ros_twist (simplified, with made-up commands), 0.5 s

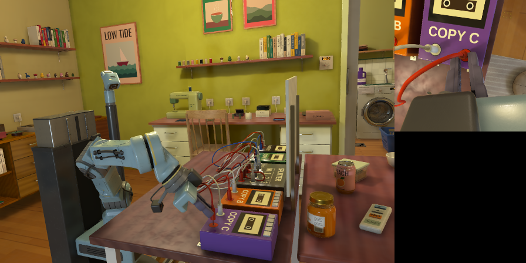R 626 -380 86, 62 22 -75, 35 -94 1, 11. Base. Camera 853 -972 392, -37 91 -19, 93 36 -7

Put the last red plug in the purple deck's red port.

twist: {linear: {x: 0.002, y: 0.000, z: -0.057}, angular: {x: 0.03, y: 0.04, z: 0.00}}
gripper: {position: 0.000}
cmd_vel: {linear: {x: 0.000, y: 0.000}, angular: {z: 0.000}}
